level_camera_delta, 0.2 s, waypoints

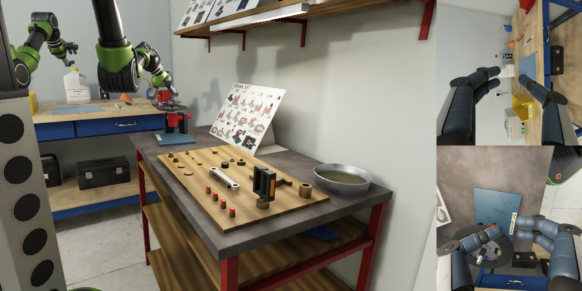R -240 192 1194, 4 100 3, -83 5 -55, 20, tips 0 -19 128, 12 19 130, -12 19 130. L -725 -19 1403, -4 30 95, 1 95 -30, 30, tips 0 24 145, 12 -23 146, -12 -23 146. Base. Camera 1223, 0 30 95, 100 -1 0

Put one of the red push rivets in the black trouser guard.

R521504451499526500496t500501500i500498500m500499500 L500500500500500500501t500500500i500500500m500500500 B500500500
